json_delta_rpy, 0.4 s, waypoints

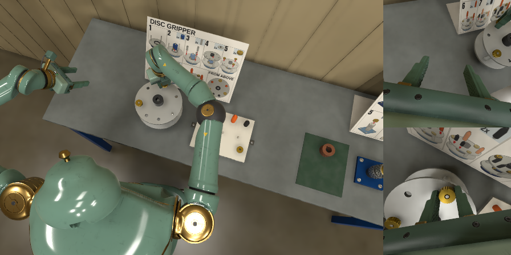R 575 -51 990, 0 -1 -100, 49 -87 1, 28. L 506 251 1109, 50 -41 -76, -63 -78 0, 66. Base. Camera 106 -219 2007, 28 3 -96, 13 -99 1

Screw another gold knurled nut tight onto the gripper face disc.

{"right": {"position": {"x": -0.4, "y": 0.8, "z": -0.5}, "rotation": {"roll": -0.2, "pitch": 0.1, "yaw": -15.4}, "grip": 0.40}, "left": {"position": {"x": -0.2, "y": -0.1, "z": 0.1}}, "base": {"forward": 0.0, "left": 0.1, "turn_left": 0.0}}
